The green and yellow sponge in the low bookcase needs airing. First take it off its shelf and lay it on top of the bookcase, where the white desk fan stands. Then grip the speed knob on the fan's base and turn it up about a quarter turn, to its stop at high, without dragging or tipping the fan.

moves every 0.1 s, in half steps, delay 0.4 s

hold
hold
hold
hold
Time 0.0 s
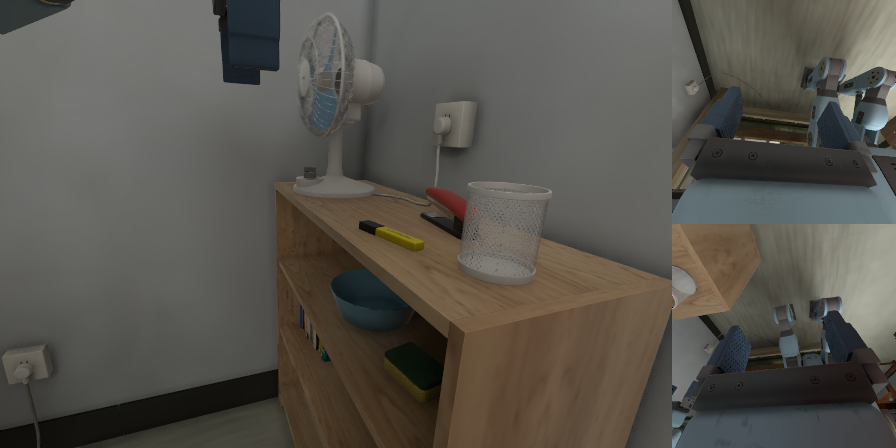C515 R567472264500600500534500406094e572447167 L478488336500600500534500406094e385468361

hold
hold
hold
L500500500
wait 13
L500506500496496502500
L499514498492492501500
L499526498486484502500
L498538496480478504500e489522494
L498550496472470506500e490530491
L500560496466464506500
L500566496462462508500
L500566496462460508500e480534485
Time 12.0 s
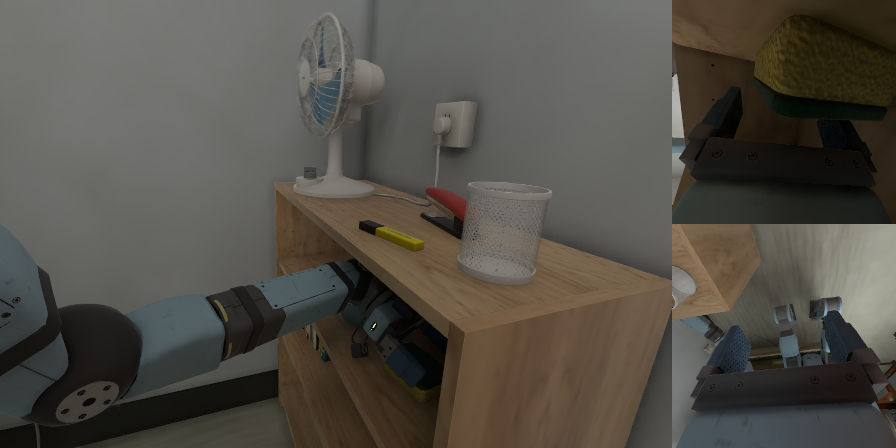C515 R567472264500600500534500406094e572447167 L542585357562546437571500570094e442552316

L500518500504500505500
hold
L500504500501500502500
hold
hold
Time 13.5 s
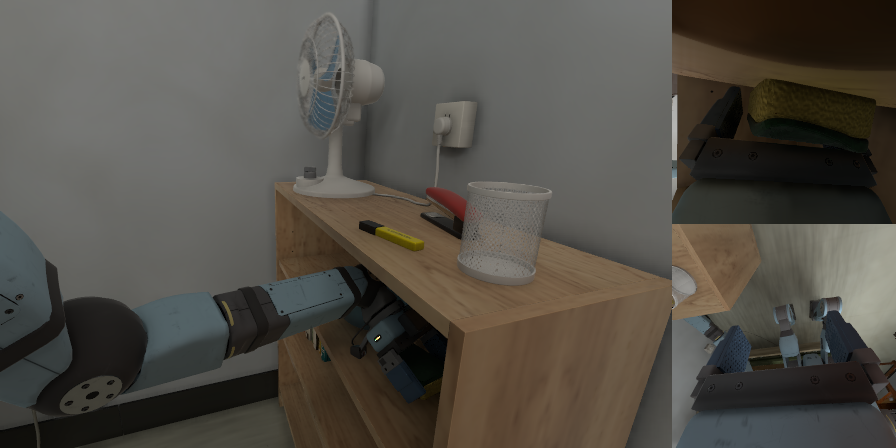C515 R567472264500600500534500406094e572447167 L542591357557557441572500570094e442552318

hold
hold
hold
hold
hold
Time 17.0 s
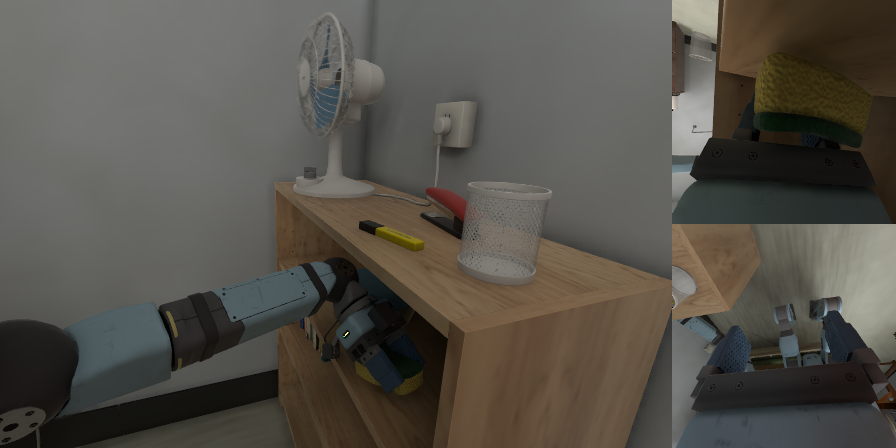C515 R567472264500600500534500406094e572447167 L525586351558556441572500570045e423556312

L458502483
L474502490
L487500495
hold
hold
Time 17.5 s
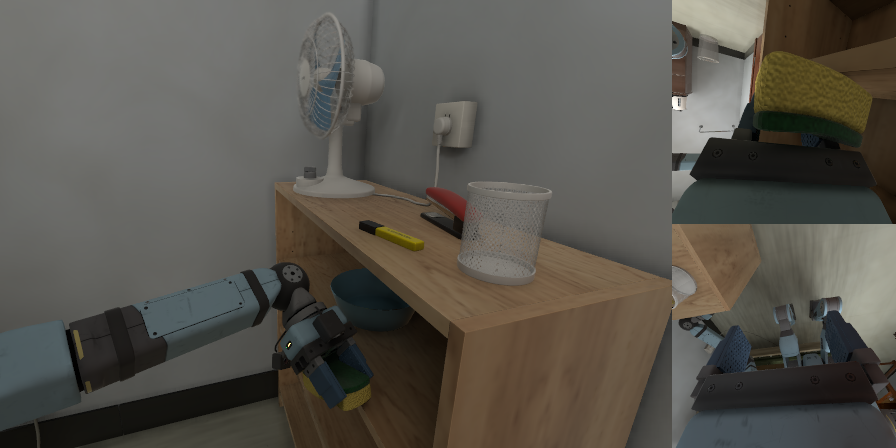C515 R567472264500600500534500406094e572447167 L507586344558556441572500570045e406558304

hold
hold
hold
hold
hold
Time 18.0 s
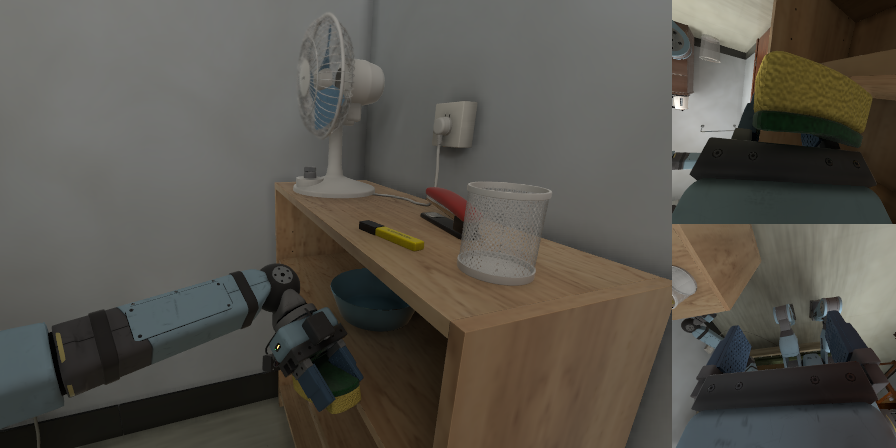C515 R567472265500600500534500406094e572447167 L505586344558556441572500570045e404558304

hold
hold
hold
hold
hold
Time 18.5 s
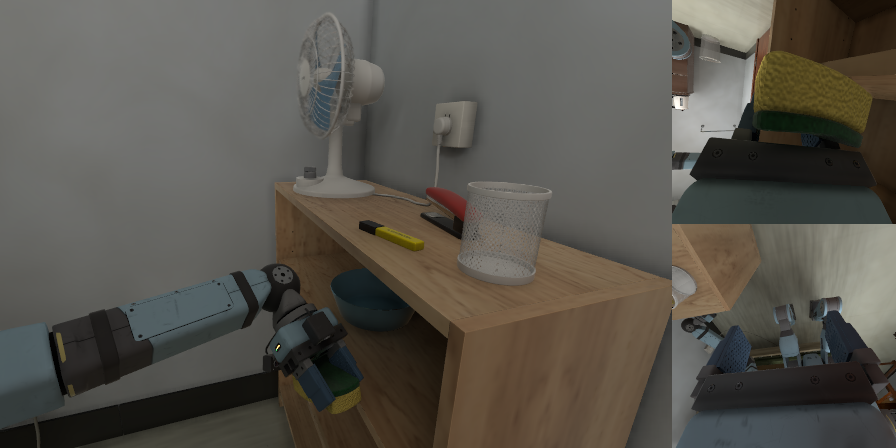C515 R567472264500600500534500406094e572447167 L505586344558556441572500570045e404558304

hold
hold
hold
hold
hold
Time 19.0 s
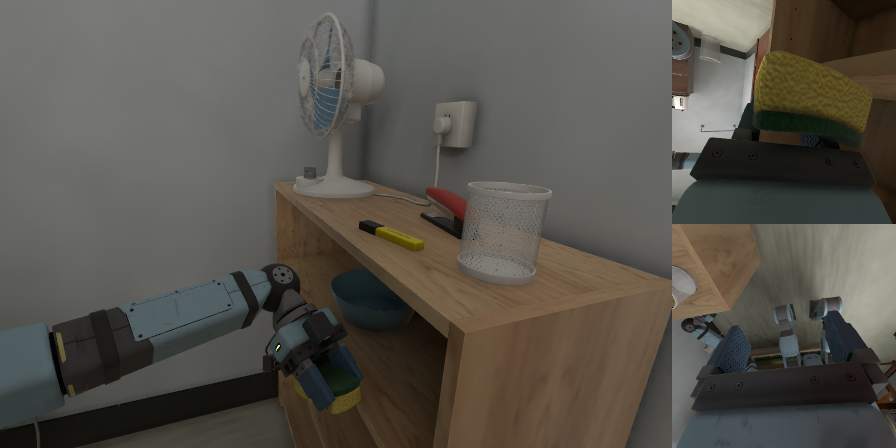C515 R567472264500600500534500406094e572447167 L505586344558556441572500570045e404558304

hold
hold
hold
hold
hold
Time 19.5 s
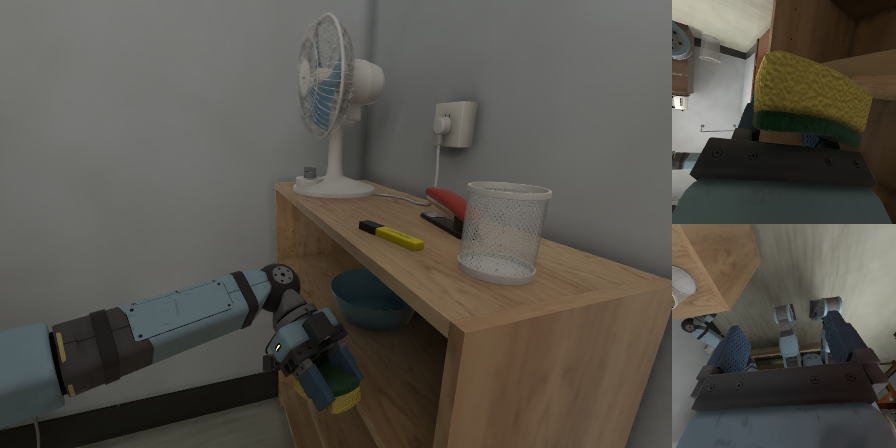C515 R567472264500600500534500406094e572447167 L505586344558556441572500570045e404558304

hold
L490496502
L478488505
L462472514
L452456521
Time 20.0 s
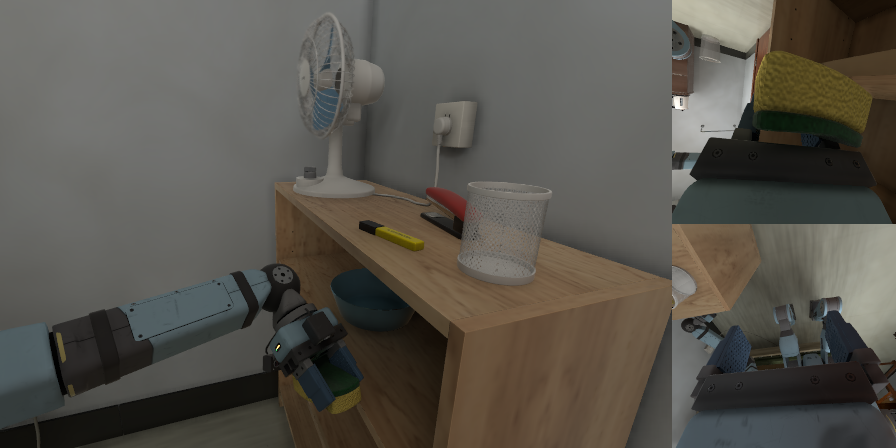C515 R567472264500600500534500406094e572447167 L505586344558556441572500570045e404558304

L450438530
L452426536500498500500
L457418542500494500500
L467414545500492500500
L475410548499492498500
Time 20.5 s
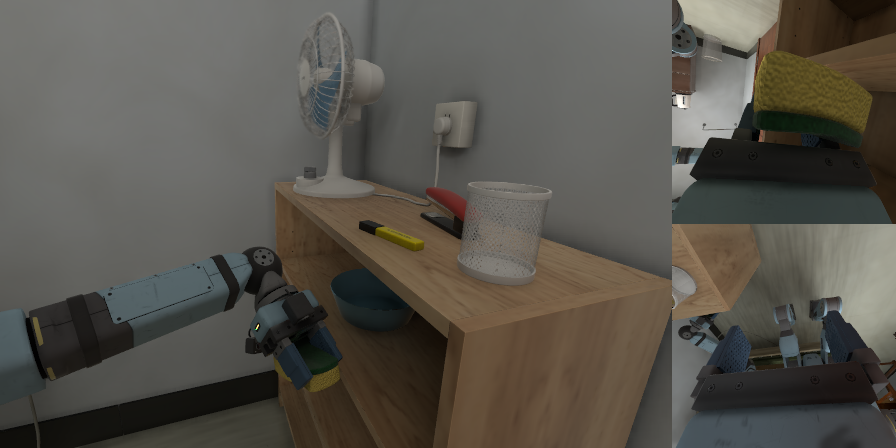C515 R567472264500600500534500406094e572447167 L495577349558556441572500570045e397555306

L479410548497492499500e500480535
L483410551498492501500e506480539
L487412551500492500500e503472547
L495412554500492500500e486450563
L503414558500492500500e490446568
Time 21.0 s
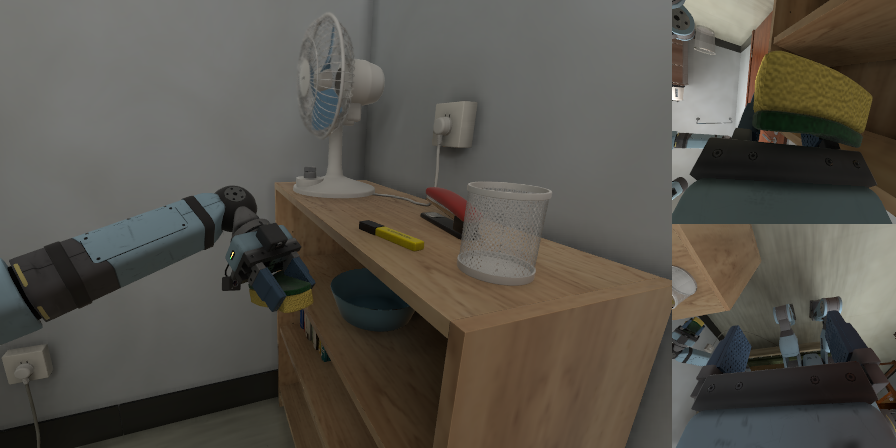C515 R567472264500600500534500406094e572447167 L486553361562556445567500575045e392549314

L514420562500492500500e512454564
L526430565500492500500
L542442567500490500500
R500500500 L556454569500490500500
L568472567502492499500
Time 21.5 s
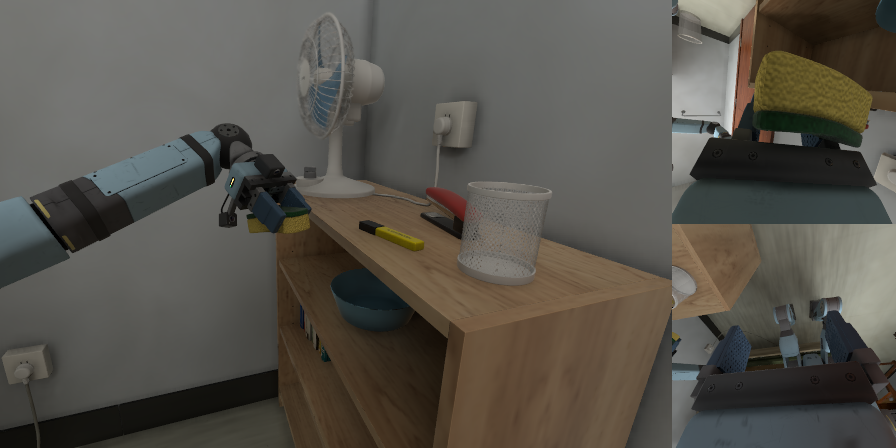C515 R567472264500600500534500406094e572447167 L486529377566556450561500579045e393537330

L575490563502492499500
L577508558500492500500
L575520553500494500500
L566530541
L552536530502498499500
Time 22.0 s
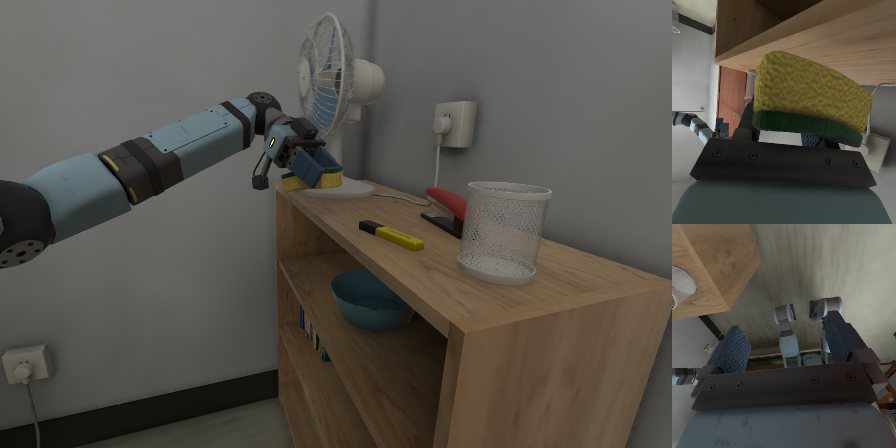C515 R567472264500600500534500406094e572447167 L502519395569556455555500584045e407527345

L537538521
L525536513
L517530508
L511524504
L505516502
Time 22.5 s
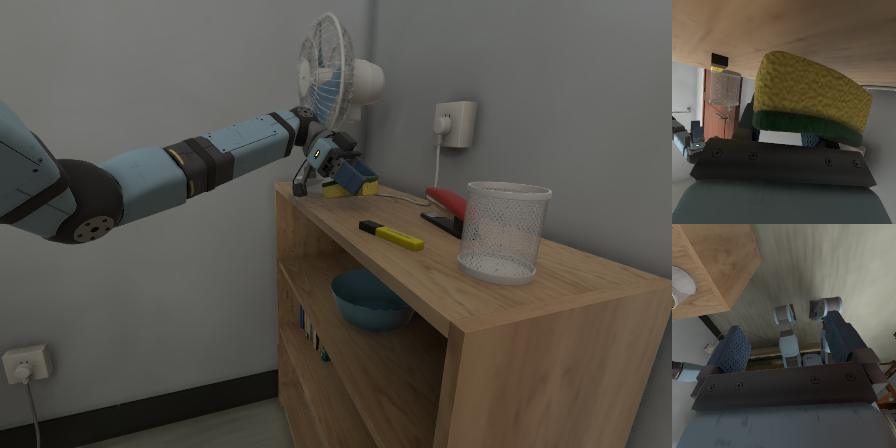C515 R567472264500600500534500406094e572447167 L518526405571556457552500585045e423523350

L502510499
L500506500
hold
hold
hold
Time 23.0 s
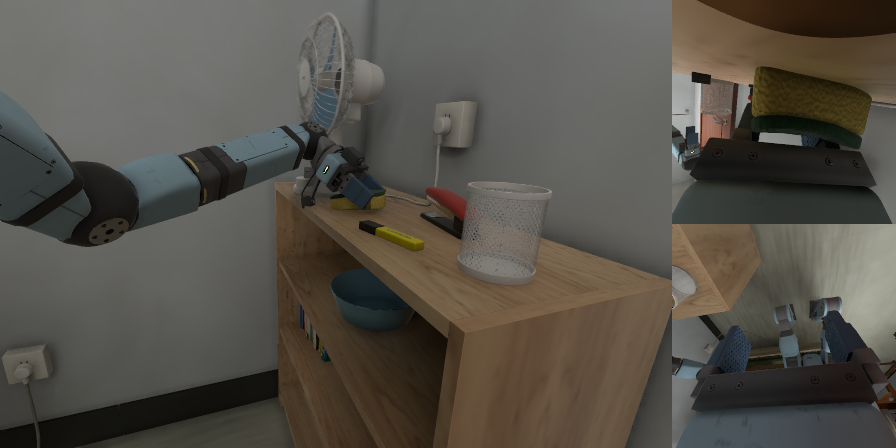C515 R567472264500600500534500406094e572447167 L520531406571556457552500585046e426523350

hold
hold
hold
hold
hold
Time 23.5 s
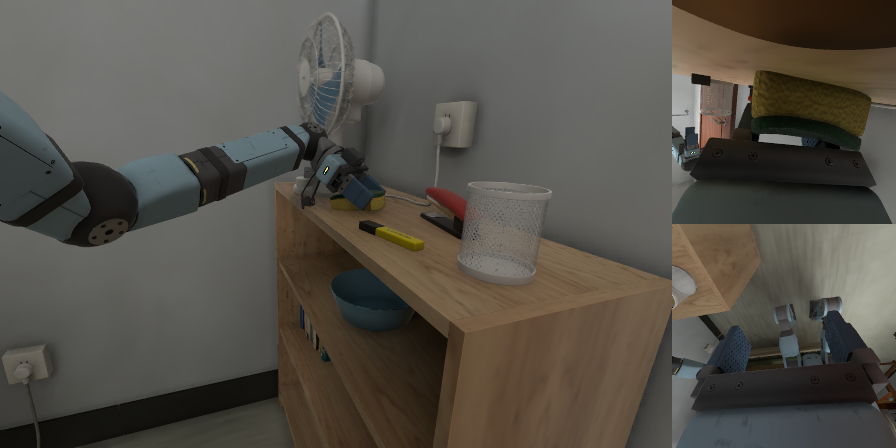C515 R567472264500600500534500406094e572447167 L520531406571556457552500585046e426524350

hold
hold
hold
hold
hold
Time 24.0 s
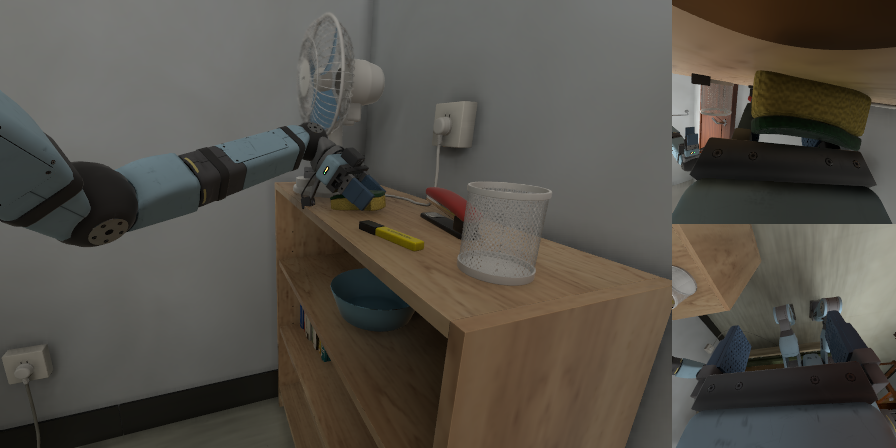C515 R567472264500600500534500406094e572447167 L520531406571556457552500585046e426524350

hold
hold
hold
hold
hold
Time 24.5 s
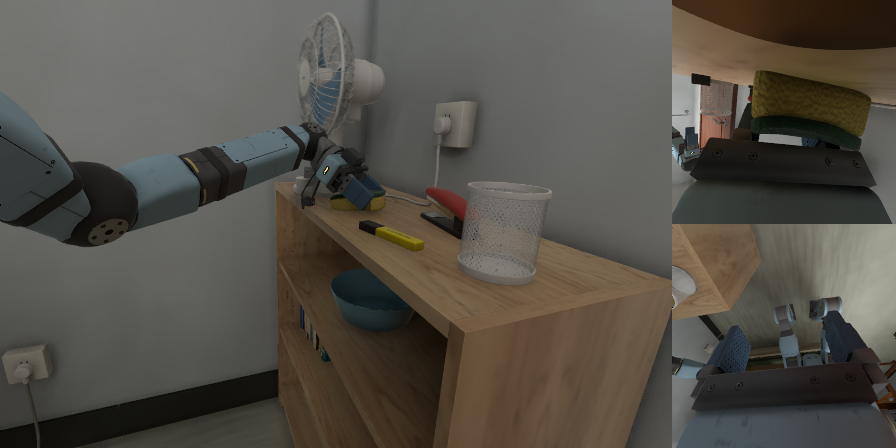C515 R567472264500600500534500406094e572447167 L520531406571556457552500585046e426524350

hold
hold
hold
hold
hold
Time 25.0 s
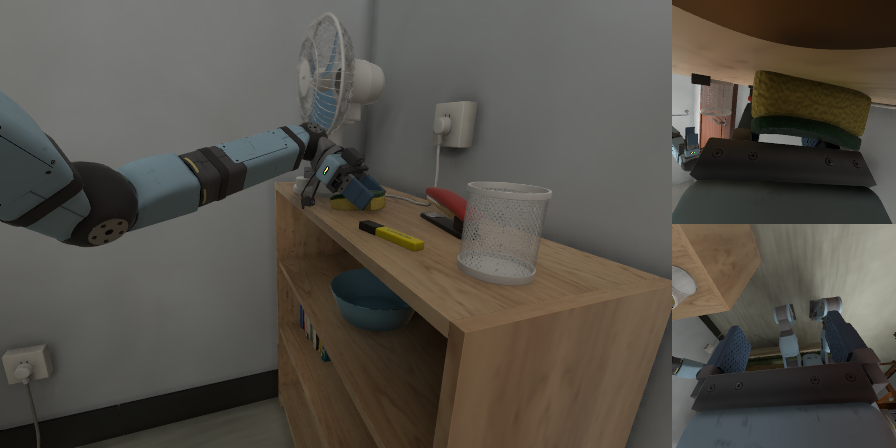C515 R567472264500600500534500406094e572447167 L520531406571556457552500585046e426524350

L500504500499500498539
hold
hold
hold
hold
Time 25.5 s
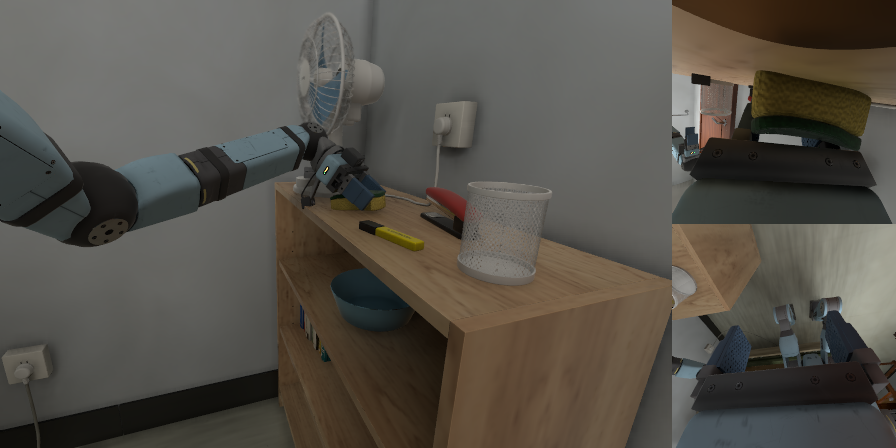C515 R567472264500600500534500406094e572447167 L520531406571556457552500586046e426524349

hold
hold
hold
L500496500
L496488502500500500500
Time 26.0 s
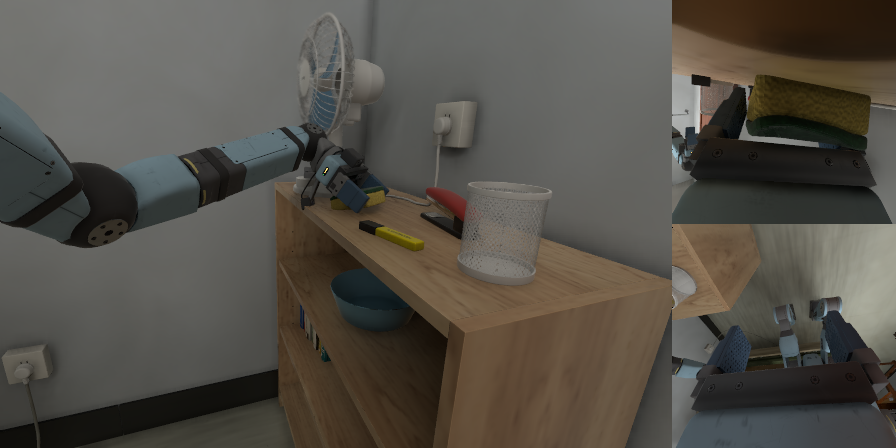C515 R567472264500600500534500406094e572447167 L520532406571556457552500586085e426524349

L489478505503500501500
L482472508506502504500
L474464511514506507500
L468460512523510512500
L460464513531512517500
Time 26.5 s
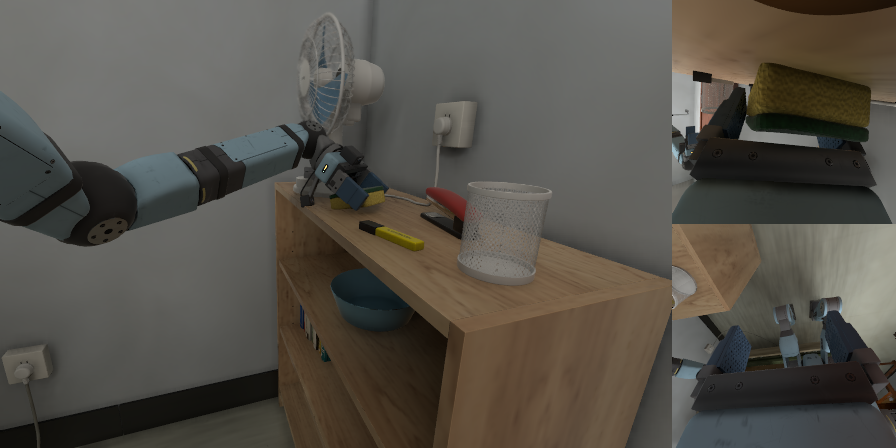C515 R567472264500600500534500406094e572447167 L519529407571557458552499585085e425523350

L458468514539516520500
L454472515544518522500
L453476516545518524500
L452480514546516526500
L450482515546518526500
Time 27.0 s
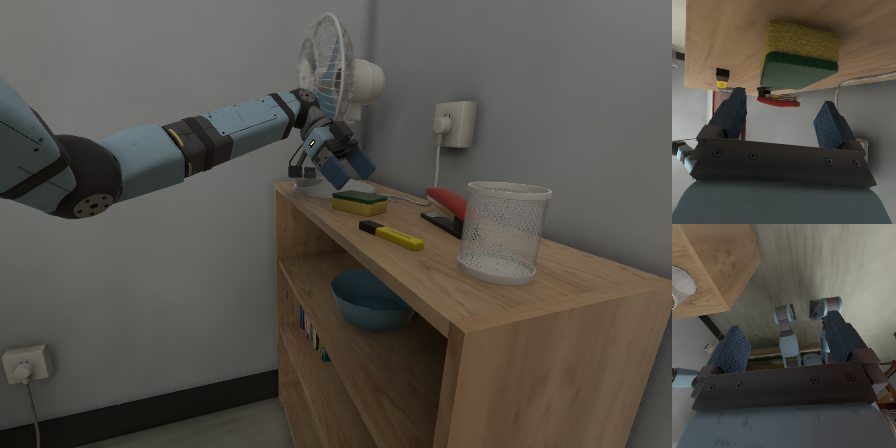C515 R567472264500600500534500406094e572447167 L510520410559574468561486578085e417514355

L448482516545518524500
L450484520545518524500
L451488523546518526500
L454490529548518525500
L460496534547518523500
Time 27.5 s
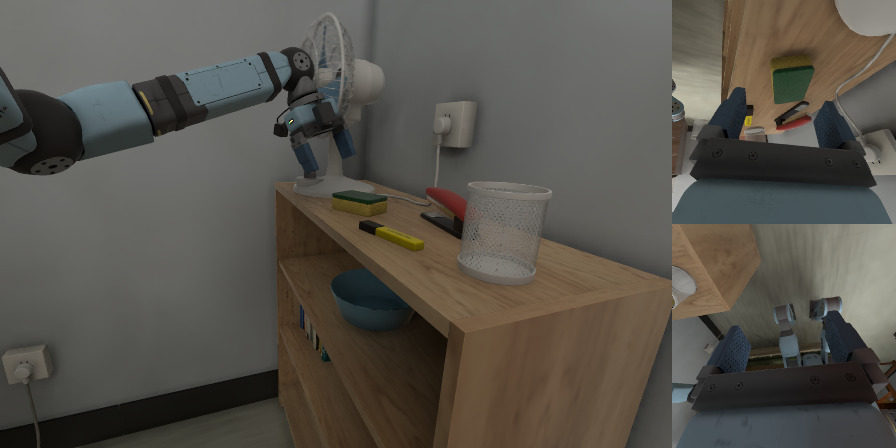C515 R567472264500600500534500406094e572447167 L496514415536593498577471556085e403501359

L468500542545516524500
L479506548545516524500
L489510550546518526500
L498514551546518526500e492464508
L504516550547518523500e498462510
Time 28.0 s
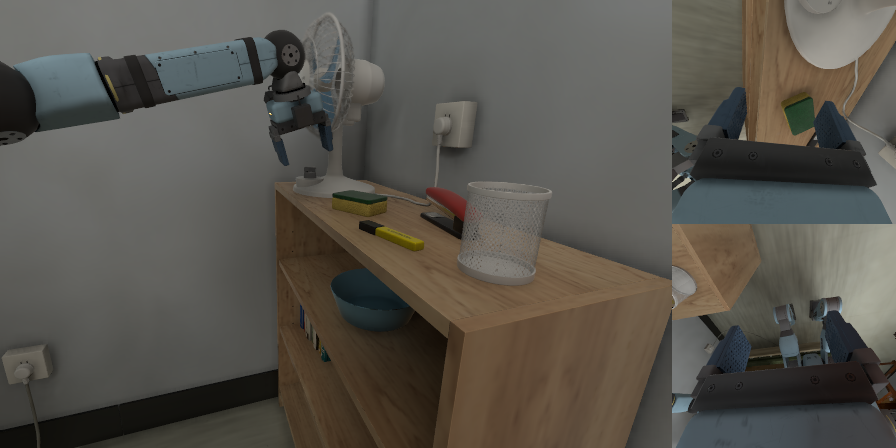C515 R567472264500600500534500406094e572447167 L486512422520593532590470531085e393494359

L506518550545516524500
L507518547543516523500
L507514541537514519500
L505512531530512513500
L504508520521508508500
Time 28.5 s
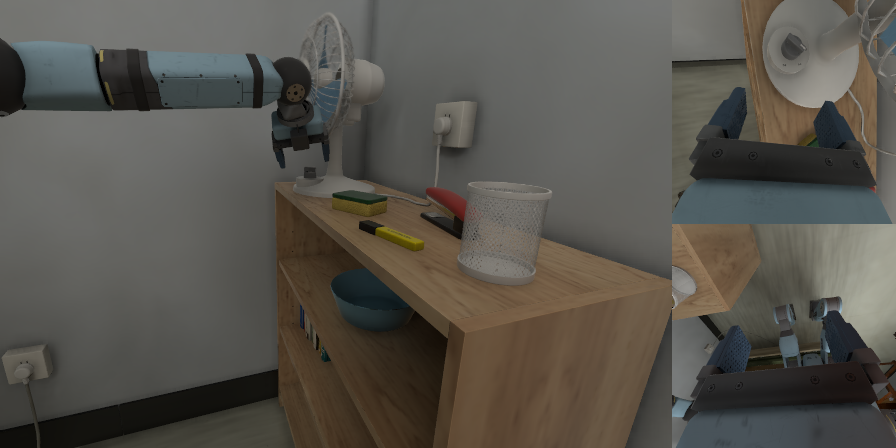C515 R567472264500600500534500406094e572447167 L485516438508571570599487503085e391484361

L503506512513504505500
hold
L501500502
L501498502500500500500
hold
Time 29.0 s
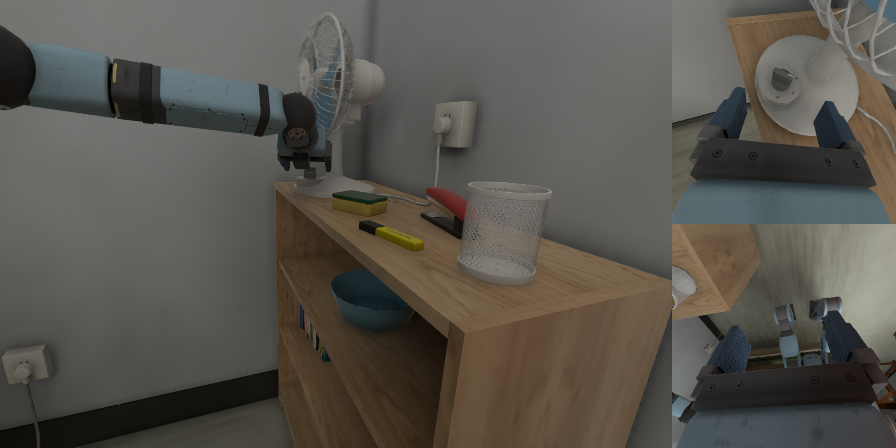C515 R567472264500600500534500406094e572447167 L486519445508552585600499491085e393484361

hold
hold
hold
hold
hold
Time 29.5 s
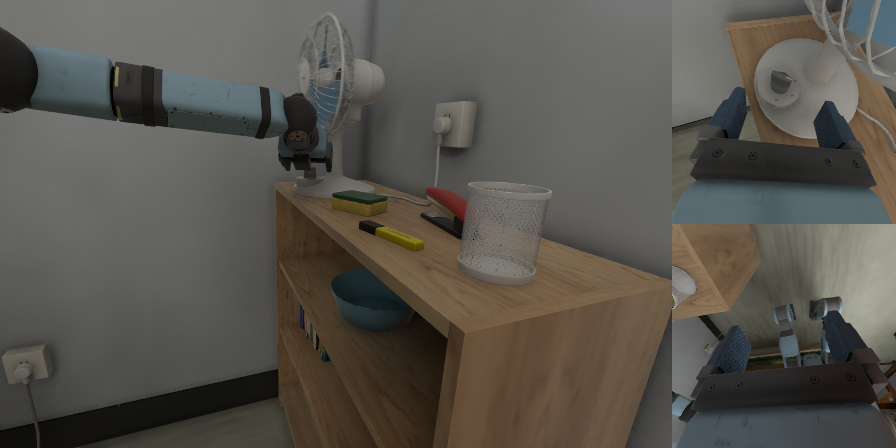C515 R567472264500600500534500406094e572447167 L486519446508552585600500491085e394485361

hold
hold
hold
hold
hold
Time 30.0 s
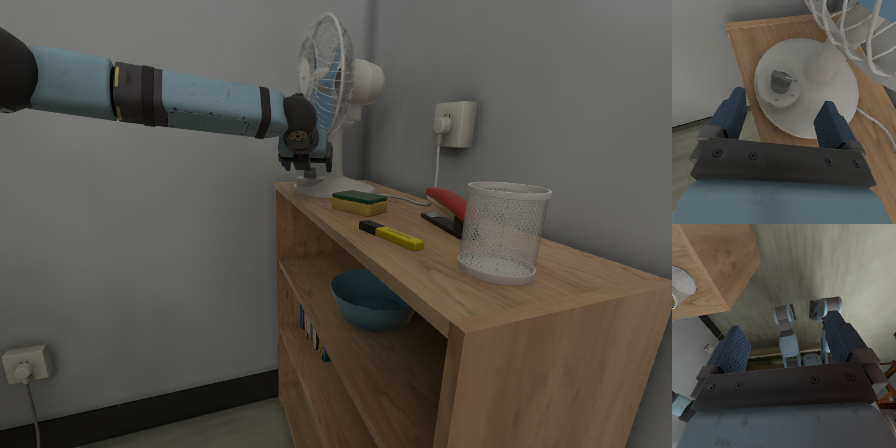C515 R567472264500600500534500406094e572447167 L486519446508552585600499491085e393485361

hold
hold
hold
hold
hold
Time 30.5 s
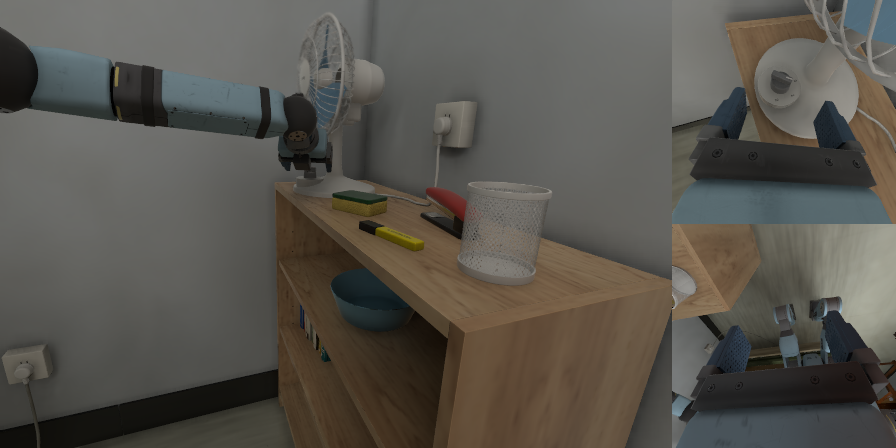C515 R567472264500600500534500406094e572447167 L486519446508552585600499491085e393485361

hold
hold
hold
hold
hold
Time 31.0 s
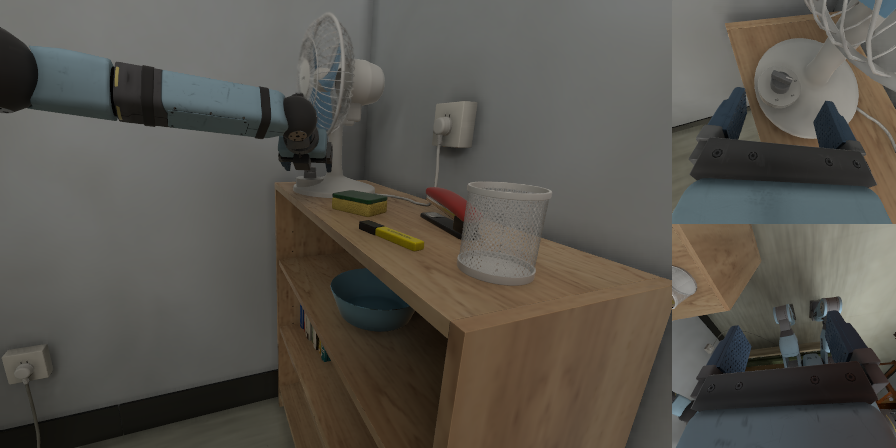C515 R567472264500600500534500406094e572447167 L486519446508552585600499491085e393485361

hold
L499504509500500500462
L497506519
L499510533
L499514544
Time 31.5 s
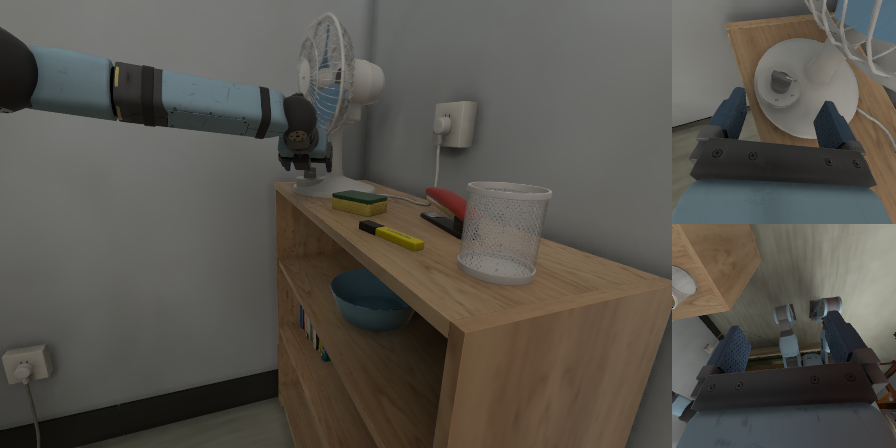C515 R567472264500600500534500406094e572447167 L486519446508552585600499491085e393485361

L502514545
L502512540
L500508535
L498506527
L501506517
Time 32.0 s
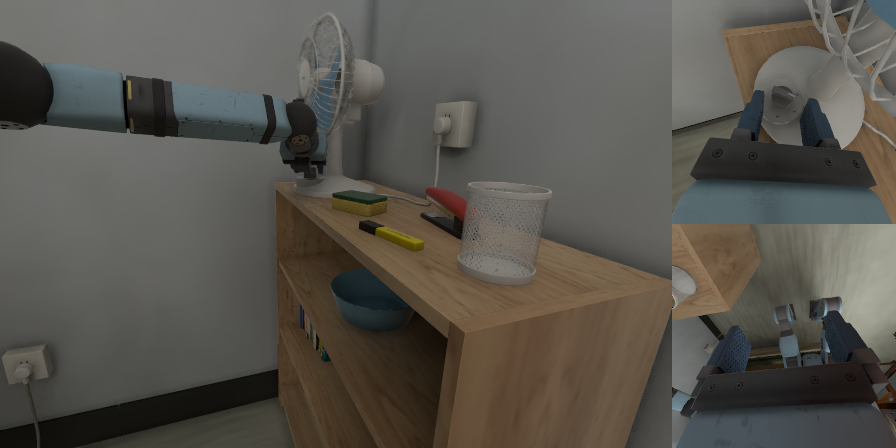C515 R567472264500600500534500406094e572447167 L486522455508552585600499491047e399492361

L500504511
hold
hold
hold
hold
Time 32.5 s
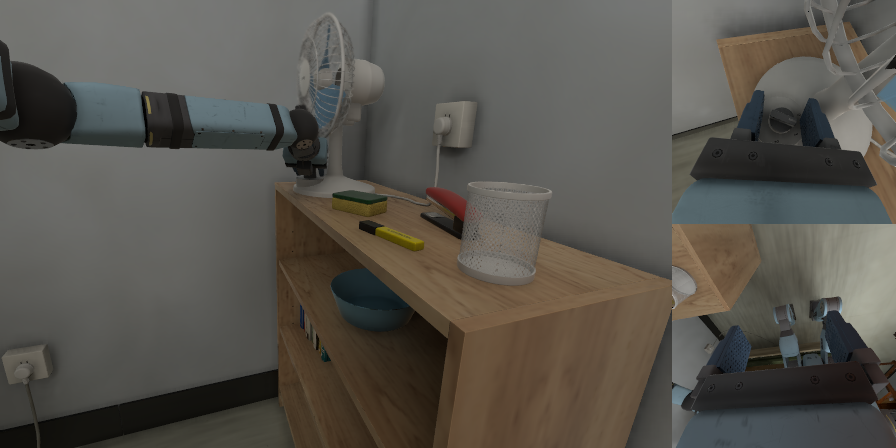C515 R567472264500600500534500406094e572447167 L486523461508552585600499491047e403496361

hold
hold
hold
hold
L500500500500500500479
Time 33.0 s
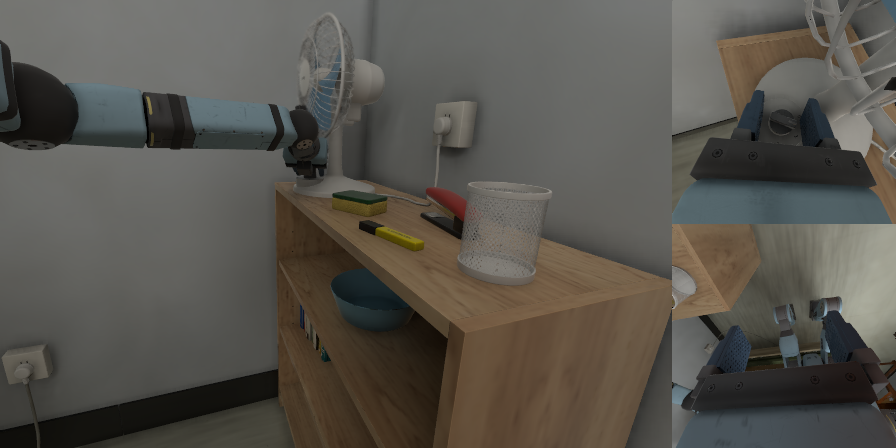C515 R567472264500600500534500406094e572447167 L486523462508552585600499491047e403496361

hold
hold
hold
hold
hold
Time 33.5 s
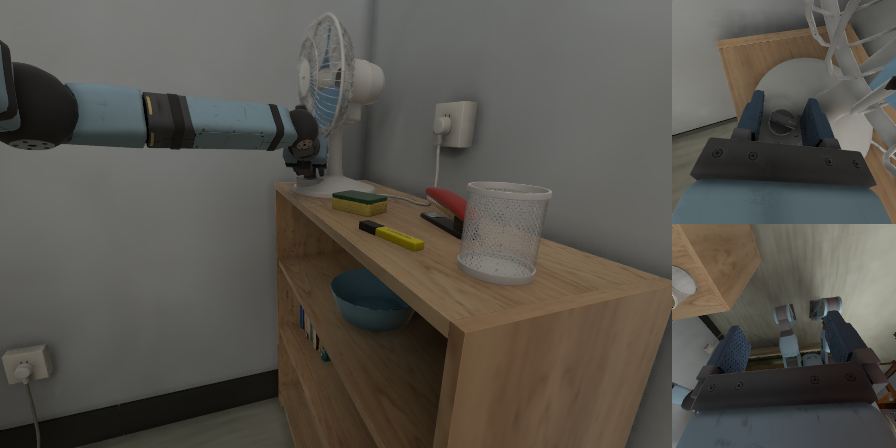C515 R567472264500600500534500406094e572447167 L486523462508552585600499491045e403496361

L500500500500502500493
L500500500500504500500
L501500502500510500500
L503500501500518500500
L503500501500526500500e470462502
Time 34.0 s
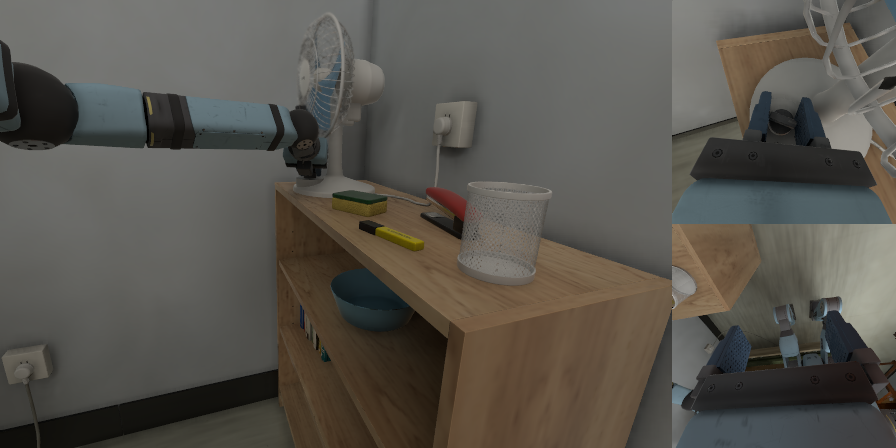C515 R567472264500600500534500406094e572447167 L486523461508552585600499491031e403496361

L503500501500532500500
L502500499500536500500
L502500499501536502500
L502500499501534502500
L502502499500532500500
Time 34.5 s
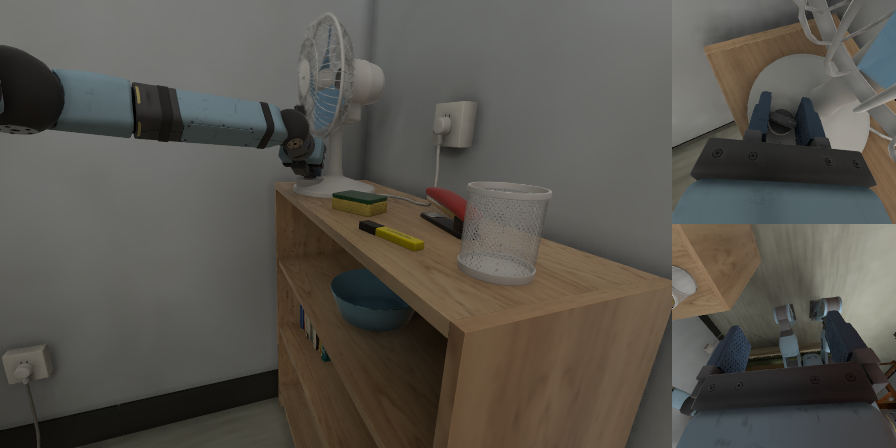C515 R567472264500600500534500406094e572447167 L487523461525552582596499472032e398489362

L502502499500530500500
L499502498501526502500
L499502498501520502500
L497502499501516502500
L497502499501514502500
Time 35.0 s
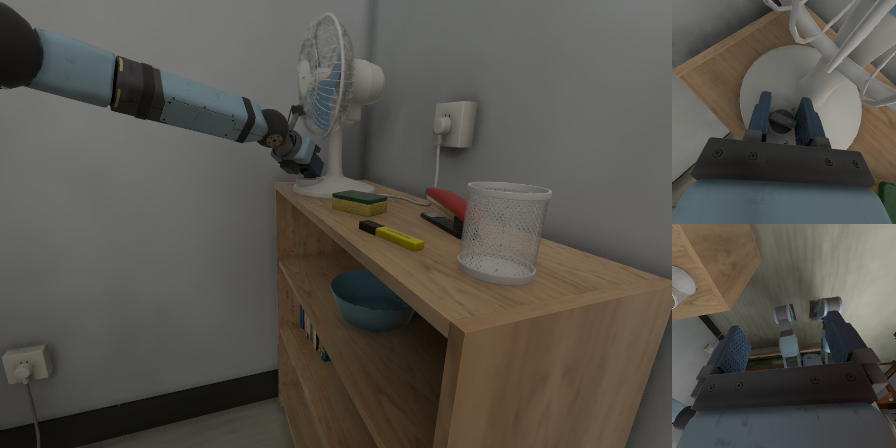C515 R567472264500600500534500406094e572447167 L488523461549552570582499443032e394475363

L497502499501512502500
L496502502501512502500
L496502502498512501500
L496502502500510500500
L496502502501510502500
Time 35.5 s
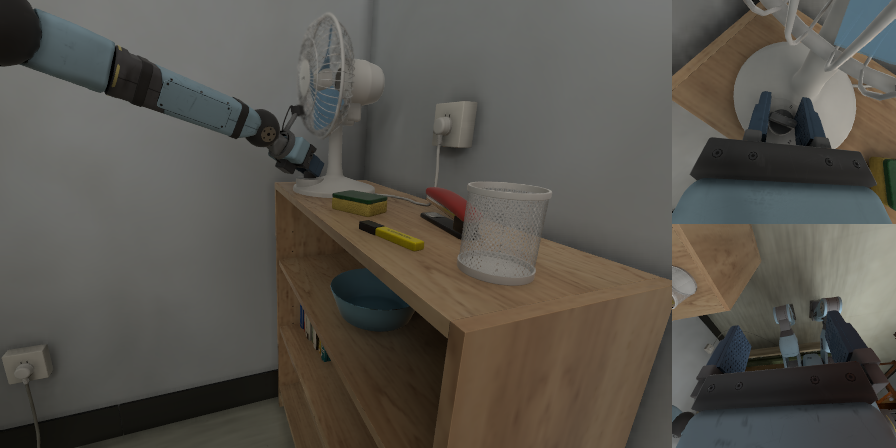C515 R567472264500600500534500406094e572447167 L489523460559551562572500431031e394471364

L496502502501512502500e499508498
L496502502501516502500
L496502502500518500500
L496502502500522500500
L496502502500526500500e509550496
